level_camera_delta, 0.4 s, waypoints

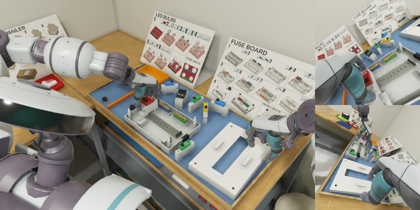R 288 663 537, 0 100 -1, -47 0 88, 30, tips 21 23 153, 22 93 155, 9 54 92. L -83 722 872, -2 100 0, -73 -1 -68, 51, tips 21 -10 153, 21 -106 154, 9 -56 78. Camera 824, -4 65 76, 100 6 0

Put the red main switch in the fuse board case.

R500500500500500500499t500500500i500500500m500500500 L500515501500499500484t501475498i502524498m500500500
